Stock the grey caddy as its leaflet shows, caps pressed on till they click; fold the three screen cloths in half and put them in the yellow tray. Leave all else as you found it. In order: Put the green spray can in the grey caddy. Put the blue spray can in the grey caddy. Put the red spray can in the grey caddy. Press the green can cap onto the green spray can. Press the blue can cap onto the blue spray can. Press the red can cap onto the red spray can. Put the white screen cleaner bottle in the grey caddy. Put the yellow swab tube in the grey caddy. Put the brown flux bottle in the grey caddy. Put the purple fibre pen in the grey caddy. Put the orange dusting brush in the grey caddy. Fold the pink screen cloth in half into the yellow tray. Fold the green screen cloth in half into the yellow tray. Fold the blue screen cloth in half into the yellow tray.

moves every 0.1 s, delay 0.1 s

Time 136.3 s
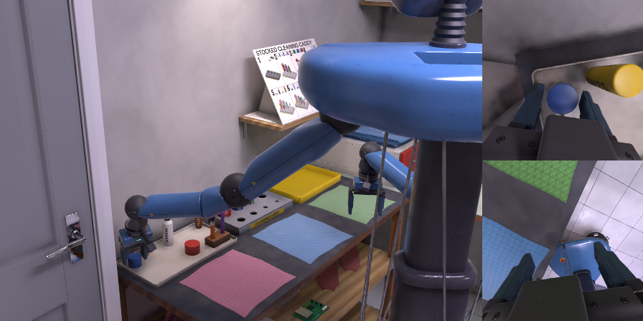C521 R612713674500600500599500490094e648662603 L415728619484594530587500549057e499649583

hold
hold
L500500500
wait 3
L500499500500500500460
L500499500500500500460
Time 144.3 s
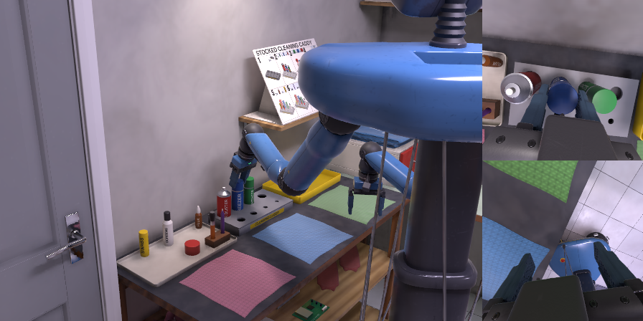C521 R612713674500600500599500490094e648662603 L497699707475594524570500572044e542657620

L500507499
hold
L500508500
L500507500
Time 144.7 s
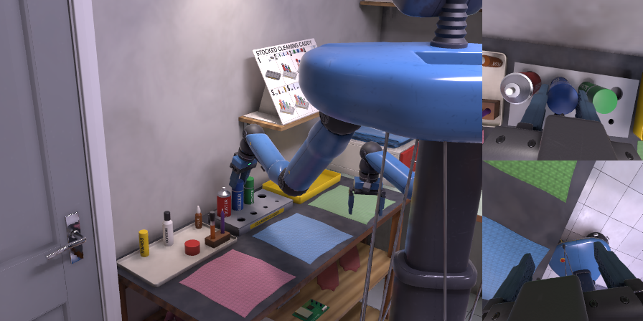C521 R613713674500600500599500490094e648662603 L497699707475594524570500572044e542658620

hold
hold
L501506499
L501505499
L501502500
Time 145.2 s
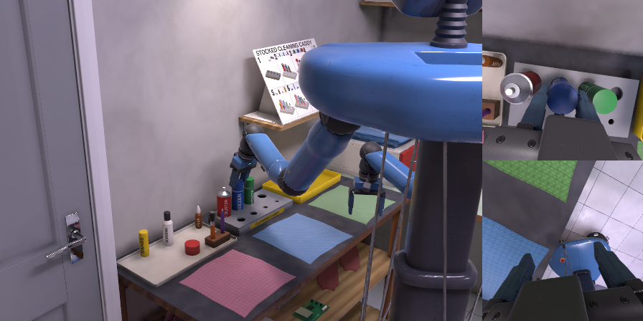C521 R613713674500600500599500490094e648662603 L497699707475594524570500572044e542658620

L500500500
L500498500
L501495499
L501494499
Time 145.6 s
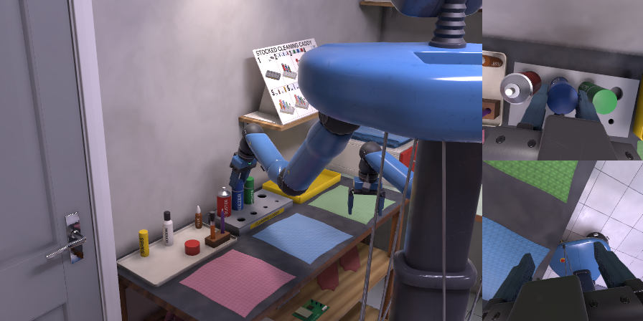C521 R612713674500600500599500490094e648662603 L497699707476594524570500572044e542658620

L501495499
hold
hold
hold
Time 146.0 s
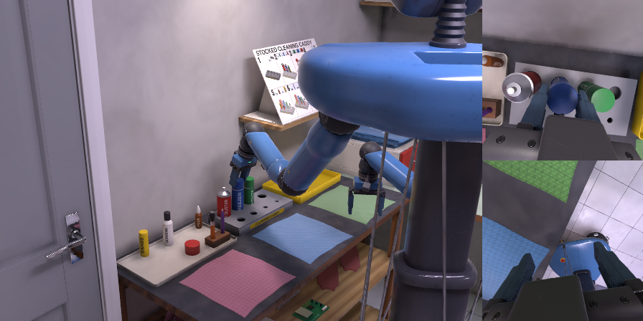C521 R612713674500600500599500490094e648662603 L497698707475594524570500572044e542658620

L500500500
L500502500
L500503499
L500503499500500500514
L500501499500500500511
